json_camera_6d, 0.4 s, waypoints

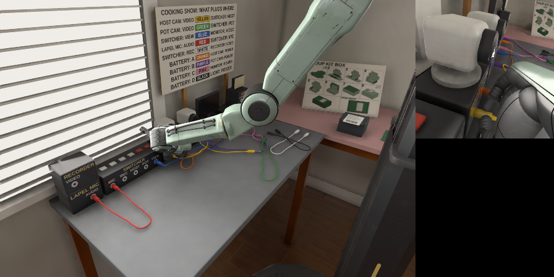R -149 76 1124, -27 61 74, 65 -45 61, 0, tips 20 42 129, 25 67 132, 8 55 75, -14 52 67. Base. Camera 635, 1 -88 -48
{"arm": {"position": [-0.149, 0.076, 1.124], "rotation": [-0.707, -0.651, 0.277, 0.653, -0.449, 0.610], "gripper": 0.000, "thumb": [0.020, 0.042, 0.129], "index": [0.025, 0.067, 0.132], "middle": [0.008, 0.055, 0.075], "ring": [-0.014, 0.052, 0.067]}, "base": [0.000, 0.000, 0.000]}

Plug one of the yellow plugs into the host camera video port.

{"arm": {"position": [-0.149, 0.073, 1.124], "rotation": [-0.706, -0.652, 0.276, 0.652, -0.448, 0.611], "gripper": 0.004, "thumb": [0.019, 0.038, 0.129], "index": [0.024, 0.071, 0.132], "middle": [0.008, 0.055, 0.076], "ring": [-0.014, 0.052, 0.066]}, "base": [0.000, 0.000, 0.000]}
